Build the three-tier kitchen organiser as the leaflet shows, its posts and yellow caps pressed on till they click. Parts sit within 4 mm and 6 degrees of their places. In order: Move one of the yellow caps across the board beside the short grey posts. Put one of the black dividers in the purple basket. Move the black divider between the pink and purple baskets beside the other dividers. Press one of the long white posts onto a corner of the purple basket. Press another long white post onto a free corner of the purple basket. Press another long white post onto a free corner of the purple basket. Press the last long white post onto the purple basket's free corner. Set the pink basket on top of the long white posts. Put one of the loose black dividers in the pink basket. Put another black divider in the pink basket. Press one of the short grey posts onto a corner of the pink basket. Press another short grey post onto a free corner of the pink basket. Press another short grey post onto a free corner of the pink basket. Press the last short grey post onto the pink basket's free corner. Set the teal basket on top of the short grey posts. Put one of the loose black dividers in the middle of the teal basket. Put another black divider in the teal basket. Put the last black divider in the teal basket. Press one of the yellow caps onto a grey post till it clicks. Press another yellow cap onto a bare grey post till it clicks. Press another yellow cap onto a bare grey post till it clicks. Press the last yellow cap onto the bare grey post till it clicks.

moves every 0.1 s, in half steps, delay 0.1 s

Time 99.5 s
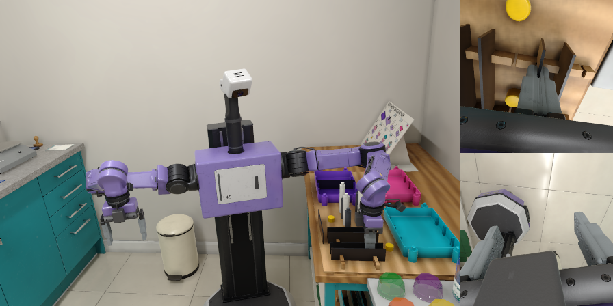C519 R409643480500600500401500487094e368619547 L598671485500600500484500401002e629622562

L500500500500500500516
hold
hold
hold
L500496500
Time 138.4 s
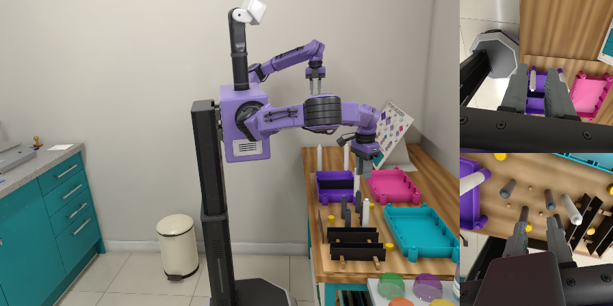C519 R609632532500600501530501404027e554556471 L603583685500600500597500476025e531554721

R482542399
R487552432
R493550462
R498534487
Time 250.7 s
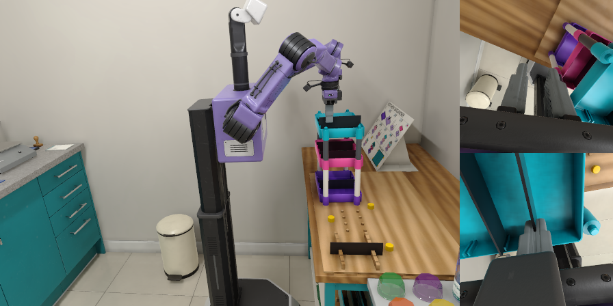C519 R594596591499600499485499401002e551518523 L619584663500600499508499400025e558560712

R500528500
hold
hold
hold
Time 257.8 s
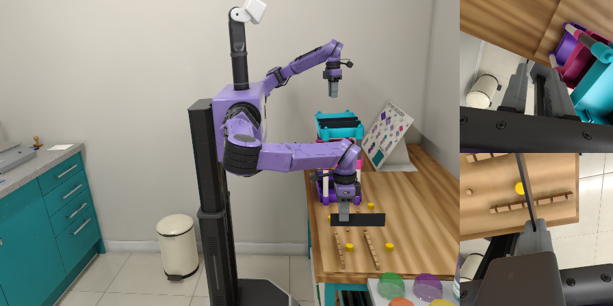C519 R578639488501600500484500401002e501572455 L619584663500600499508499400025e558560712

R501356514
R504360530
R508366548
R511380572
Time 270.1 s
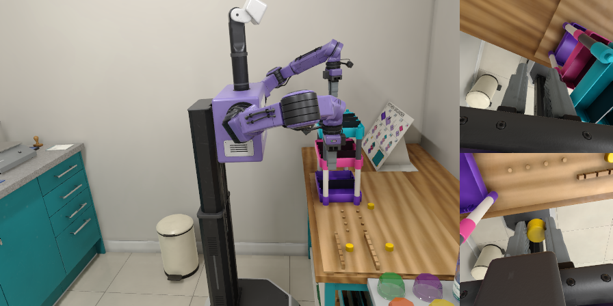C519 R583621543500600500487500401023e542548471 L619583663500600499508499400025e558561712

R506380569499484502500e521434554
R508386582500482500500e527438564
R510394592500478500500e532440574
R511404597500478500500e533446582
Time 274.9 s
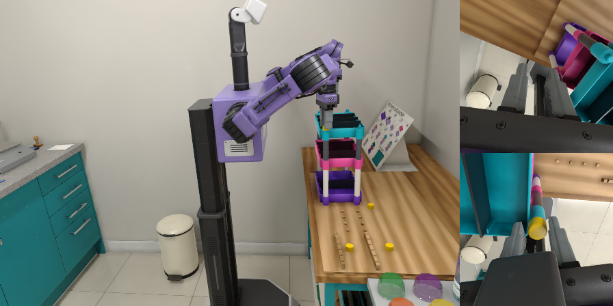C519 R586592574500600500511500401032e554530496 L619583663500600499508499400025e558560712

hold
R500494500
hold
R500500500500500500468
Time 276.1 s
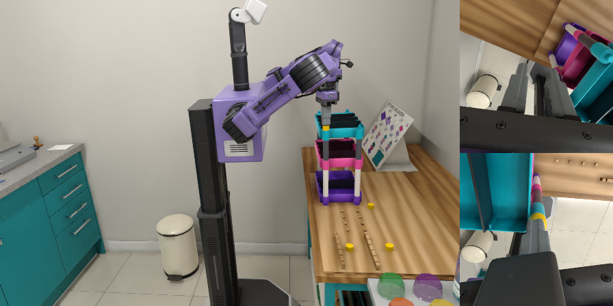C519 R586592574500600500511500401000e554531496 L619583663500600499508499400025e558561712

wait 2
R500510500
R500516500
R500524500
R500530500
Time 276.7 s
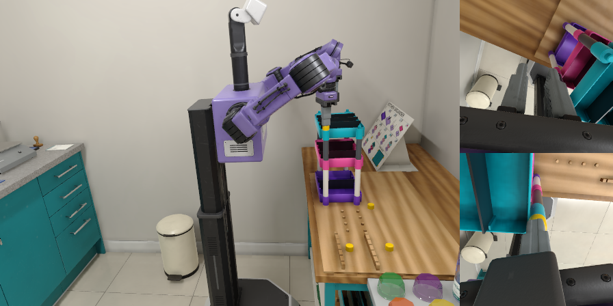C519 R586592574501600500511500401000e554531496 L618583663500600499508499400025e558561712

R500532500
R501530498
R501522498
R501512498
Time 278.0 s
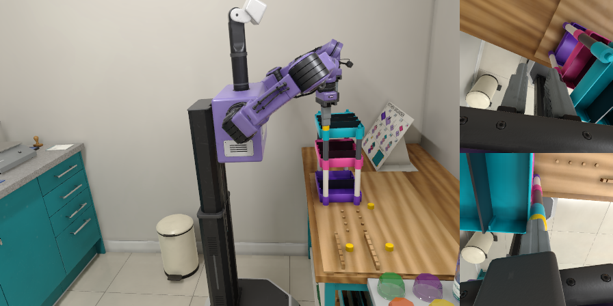C519 R586592574501600500511500401000e554531496 L618583663500600499508499400025e558560712

R500540500
R501538498
R501526498
R503514499
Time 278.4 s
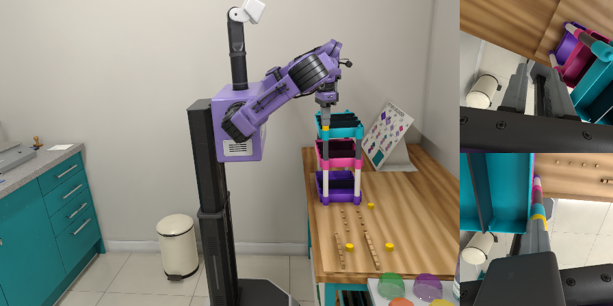C519 R586592574502600500511500401000e554531496 L618583663500600499508499400025e558560712

R503508499
R501504498
hold
hold
hold
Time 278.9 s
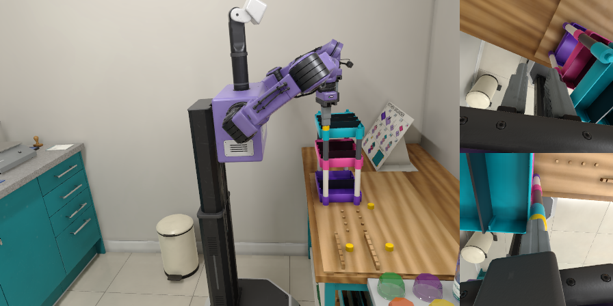C519 R586592574501600500511500401000e554530496 L619583663500600499508499400025e558560712

R500514500
R500524500
R500536500e513520498
R500546500
R501548498
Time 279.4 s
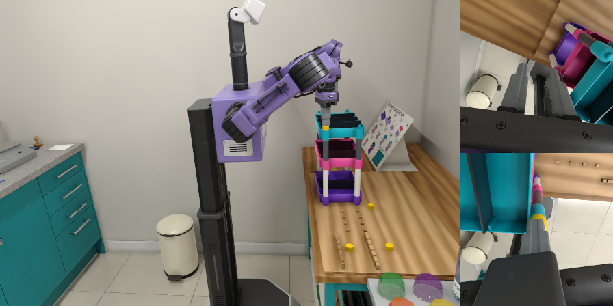C519 R586592574502600500511500401000e554531496 L618583663500600499508499400025e558560712

R501546498
R509502500500500500510
R509502500499500502505
R509504500500500500500
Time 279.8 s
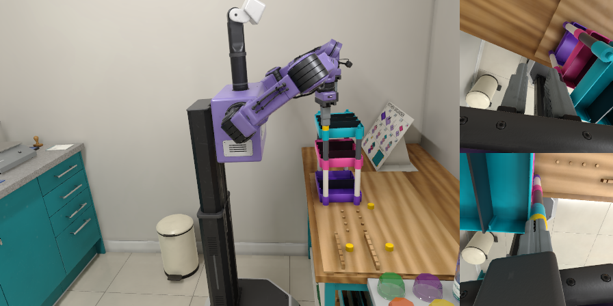C519 R586592574502600500511500401001e554530496 L618584663500600499508499400025e558561712

hold
hold
hold
hold
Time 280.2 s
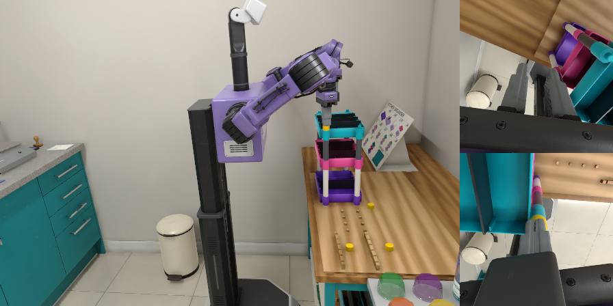C519 R587592574502600500511500401000e554530496 L618583663500600499508499400025e558561712

hold
hold
hold
hold
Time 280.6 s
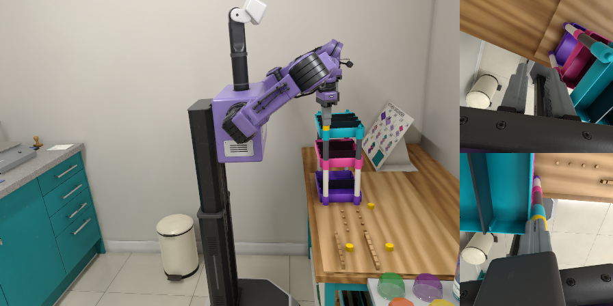C519 R587592574502600500511500401000e554530496 L618583663500600499508499400025e558561712

hold
hold
hold
R499484497502500501500
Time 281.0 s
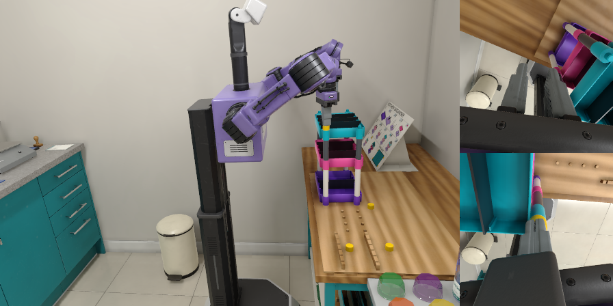C519 R587592574502600500511500401000e554530496 L618583663500600499508499400025e558561712

R496466491501500503540e489492492
R497454460501504503540e472492467
R495460425500508500540e459502441
R496488389500510500540e448518415
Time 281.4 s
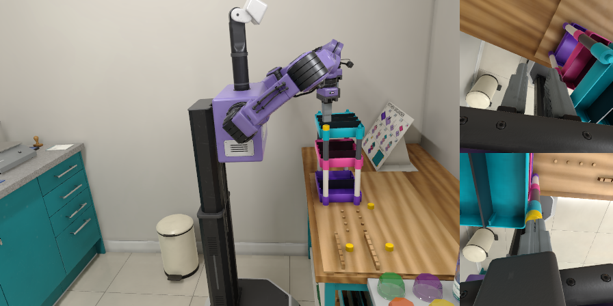C519 R587586569501600500509500400013e550529492 L619584664500600499508499400025e558560712

R497514371500512500527e442536405
R496536364499512502500e439548403
R498544365499512502500e434556407
R498546365499512502500e429558414
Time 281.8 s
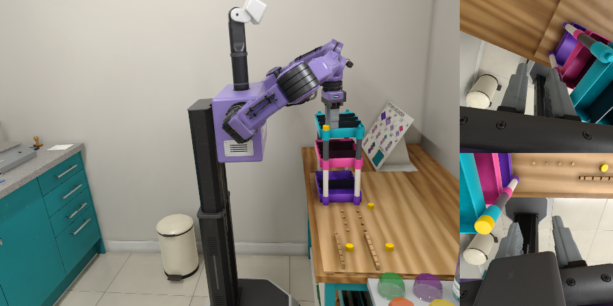C519 R586590548501600501503501400040e541536477 L619583663500600499508499400025e558560712

R497544367500512500500e425564421
R496544364500514500500e423566429
R496546364498514499500e422570437
R498550365497514501500
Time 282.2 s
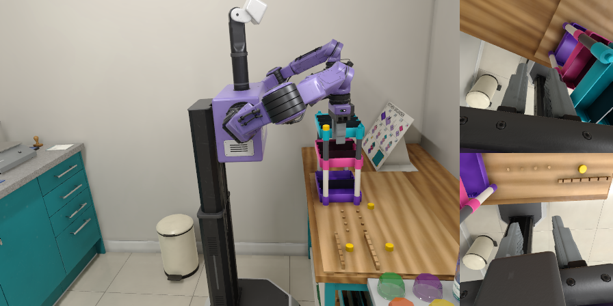C519 R586596526501600501495501400040e528547464 L619583663500600499508499400025e558560712

R498558369497512501500
R499570376497510501500
R497584387497510501500
R498600403498510499500
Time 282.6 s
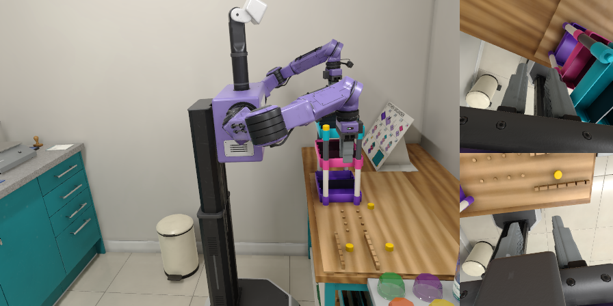C519 R586607506501600501489501401040e516558458 L619583663500600499508499400025e558560712

R498614419
R499626443500506500500
R499634461
R500640479
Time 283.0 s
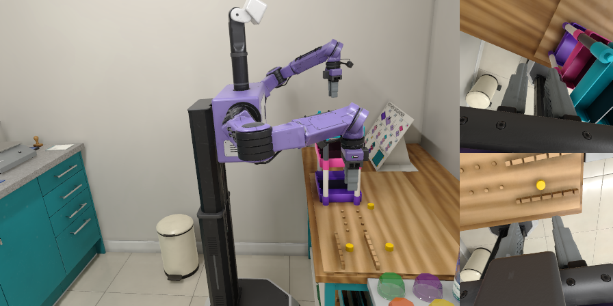C519 R585626495500600501485501401040e511566456 L619583663500600499508499400025e558560712

R499642490
R499642497498500499500e527524501
R498640499
R500636500
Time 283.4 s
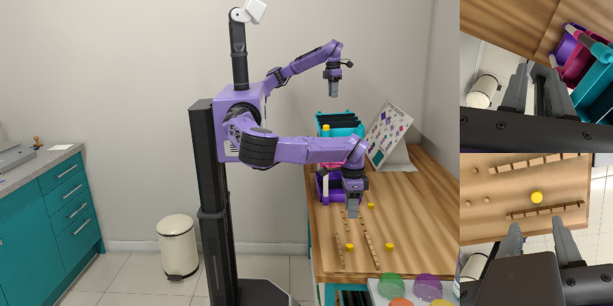C519 R585649493500600500485500401040e514569456 L619583663500600499508499400025e558560712

R500628500
R500606500
R499578502
R499544502
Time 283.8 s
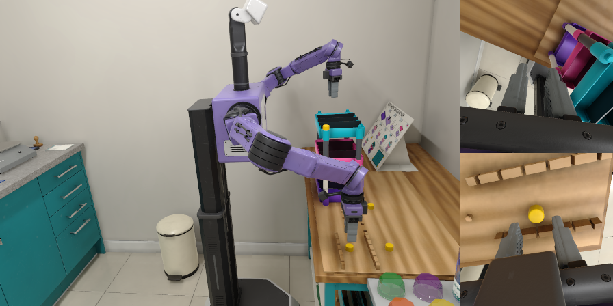C519 R585668493500600500485500401040e521572457 L619584663500600499508499400025e558560712

hold
R500506500
hold
hold
hold
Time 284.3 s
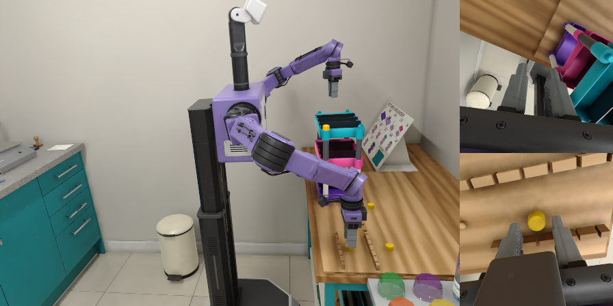C519 R585670493501600500485501401040e522572458 L619583663500600499508499400025e558560712

R500514500
R499528502499500502500
R499538502
R500536500
R500524500
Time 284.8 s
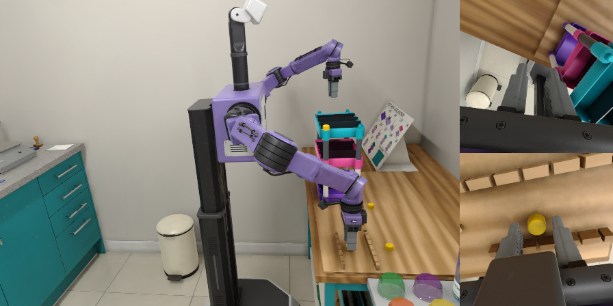C519 R585674494500600500485500401040e525573458 L619583663500600499508499400025e558560712

R500512500
hold
R497500501500500500460
R500500500
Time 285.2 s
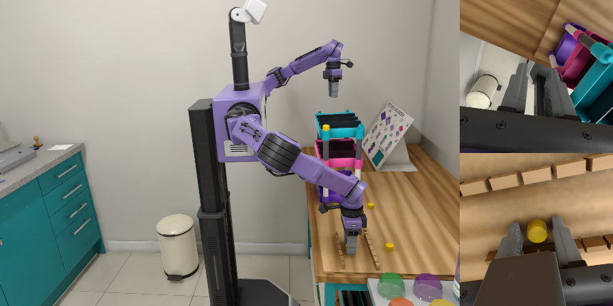C519 R585677494500600500485500401040e526574459 L619583663500600499508499400025e558560712

R500500500
hold
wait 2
R501476503
R504450509e482490495
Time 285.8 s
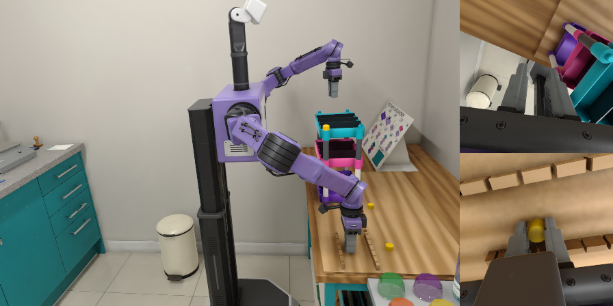C519 R585677494500600500485500401023e526573459 L619583663500600499508499400025e558560712

R513420530e487484495
R523402554
R529394573
R535390583
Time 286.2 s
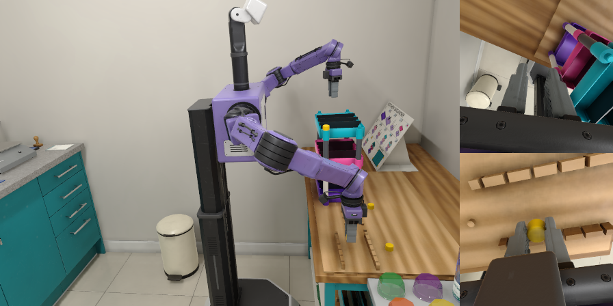C519 R587664499500600500485500401023e525570459 L618583663500600499508499400025e558560712

R536390585500500500500
R536392585
R534392584e551454528
R534392584
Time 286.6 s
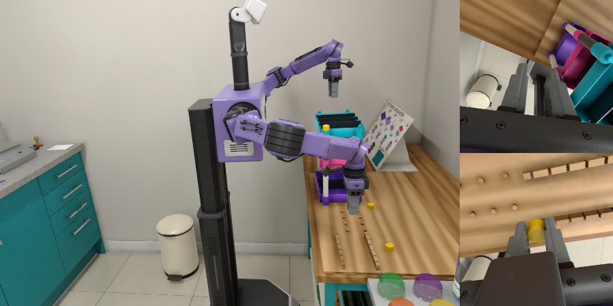C519 R593646512500600500485500401023e534562462 L619584663500600499508499400025e558560712

R534390584
R536390585
R536390585e552440551
R536392585e549442556
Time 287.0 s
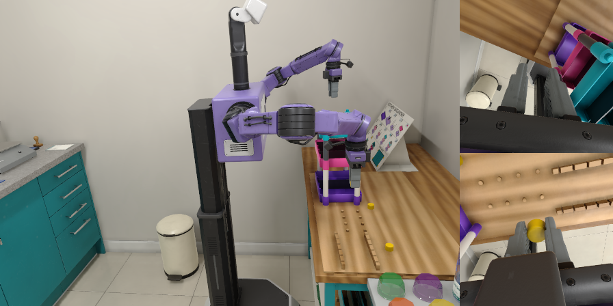C519 R599628526500600500485500401023e542552469 L619583663500600499508500400025e558560712

R536392585e546442561
R537392584e543440567
R536390585e540440569
R534390584e535442574
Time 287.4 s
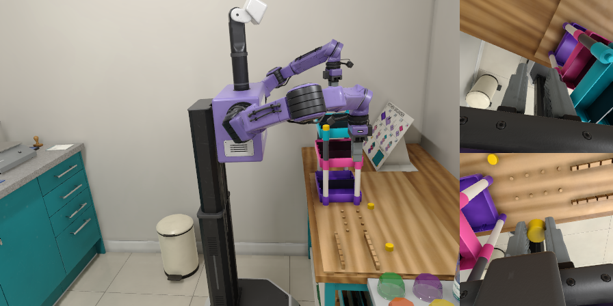C519 R605611540500600500485500401023e550543480 L619583663500600499508499400025e558560712

R534390584e533446577
R534390584e530448582
R536392585e528452588
R536402585e525456593
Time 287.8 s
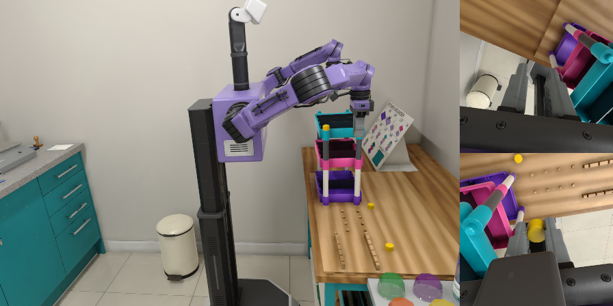C519 R611593554500600500485500401023e555534493 L619583663500600499508499400025e558560712

R535440583e529476586
R531486573e530496571
R521526550e527512542
R512542525e518518517
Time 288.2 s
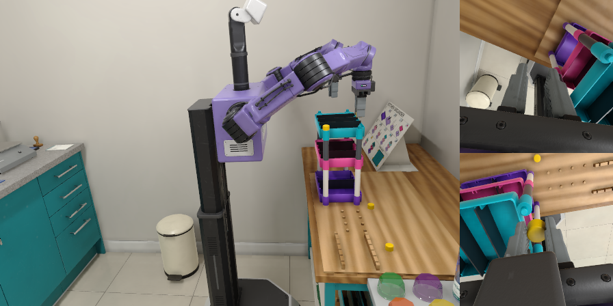C519 R616583567500600499485499401023e560532506 L618584664500600499508499400025e558560712

R505534507
hold
R498506499
hold
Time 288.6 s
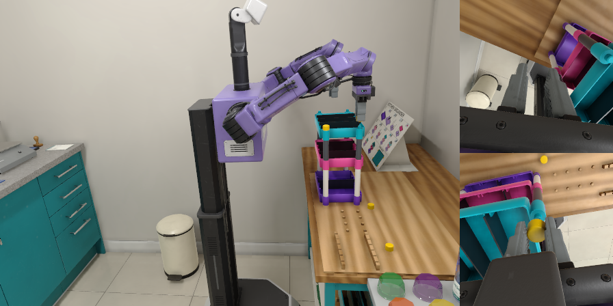C519 R617589569500600500485500401023e561533506 L619583663500600499508499400025e558561712

hold
hold
R499510497
R499520497
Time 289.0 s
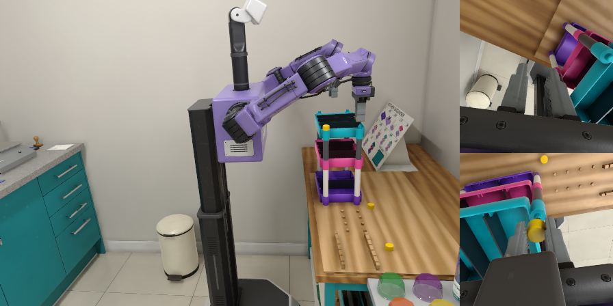C519 R617589569500600500485500401023e561533506 L619584663500600499508499400025e558561712

R497526496
R498526499
R500524500
R500522500500500500510
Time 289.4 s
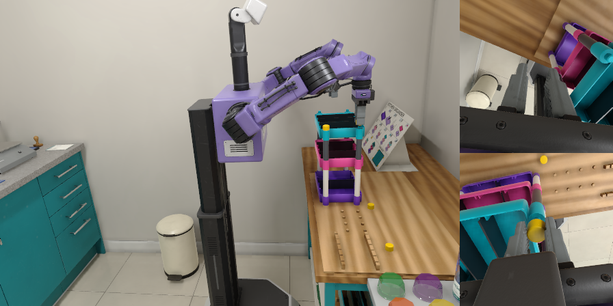C519 R617593569500600500485500401023e562535505 L619583663500600499508499400025e558561712

R500516500500500500508
hold
hold
R500498500
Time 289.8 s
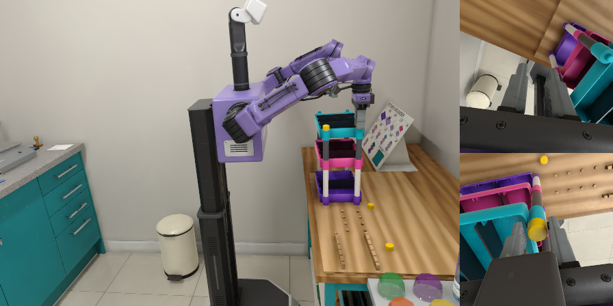C519 R617595569500600500485500401031e562535505 L619584663500600499508499400025e558561712

R500488500
R500478500
R500472500e497494501
R498474499
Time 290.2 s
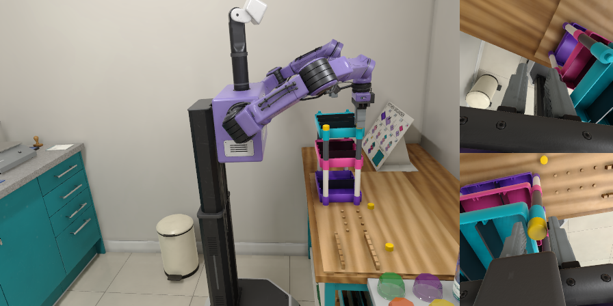C519 R617593569500600500485500401031e562534506 L619584663500600499508499400025e558561712

R498482499
hold
hold
R500500500500500500468
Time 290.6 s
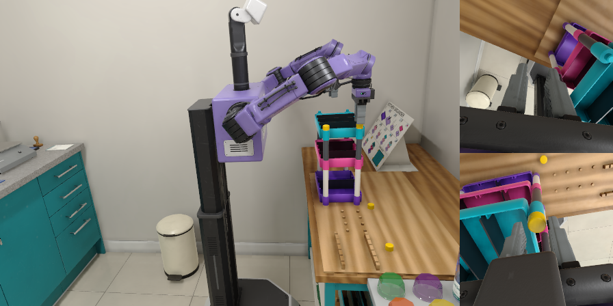C519 R617590569500600500485500401031e561534505 L619583663500600499508499400025e558560712

hold
hold
R500500500
hold
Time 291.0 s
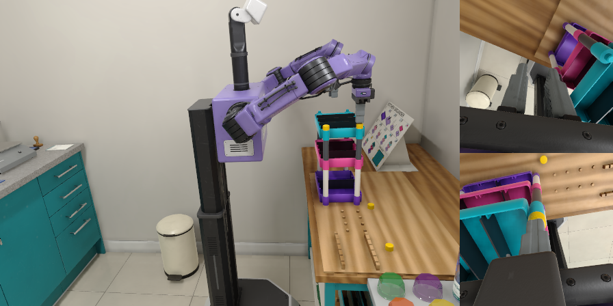C519 R617590569500600500485500401000e561534506 L619584663500600499508499400025e558560712

R500504500
R500508500
R500510500
R500510500
hold
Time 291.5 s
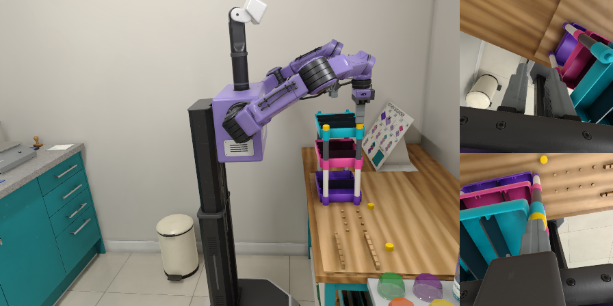C519 R617592569500600500485500401000e562534505 L619584663500600499508499400025e558560712

hold
hold
R500506500500500500500
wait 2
R501510498
R501516498
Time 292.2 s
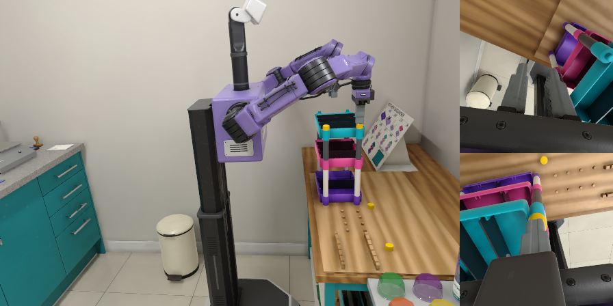C519 R617592569501600500485500401000e562534505 L618583663500600499508499400025e558560712

R501524498
R500530500
R500532500
R501528498
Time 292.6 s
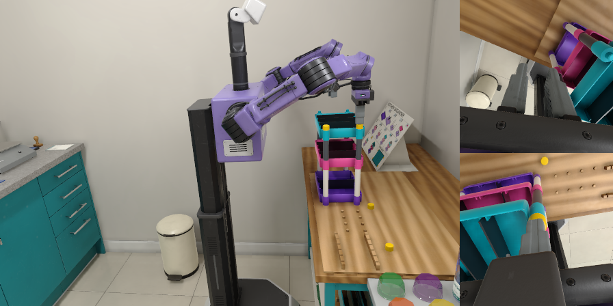C519 R617592569501600500485500401000e562534505 L618583663500600499508499400025e558560712

R501520498
R501510498
R501506498
R501504498
hold
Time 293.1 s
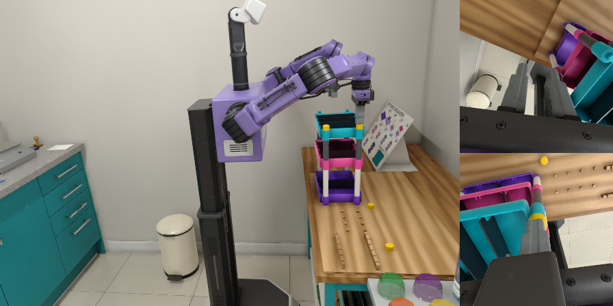C519 R617592569501600500485500401000e561534506 L618584663500600499508499400025e558561712

hold
hold
R501482498e500498500
R501462498498496499540e495492502
R505442496498486495540
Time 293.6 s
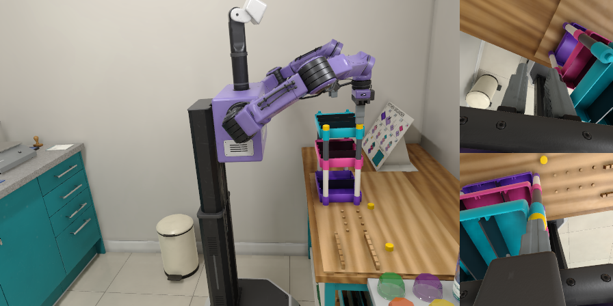C519 R617591569500600500485500401000e561534506 L619583663500600499508499400025e558560712

R507440490499474490539
R511458488500464484500
R513480484501458482500
R516500484501454482500
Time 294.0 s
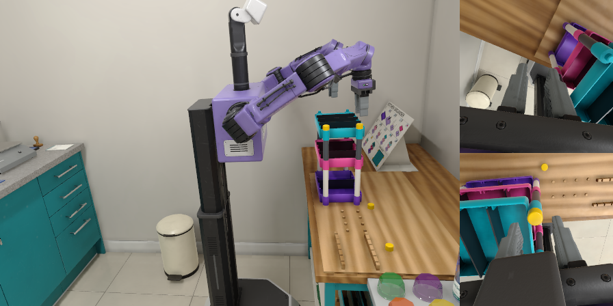C519 R618582567508600500502500400040e559532504 L618583664500600499508499400025e558560712

R516508484502454483500e501532457
R517510486503452481500
R514510487505454482500
R514508487508454481500
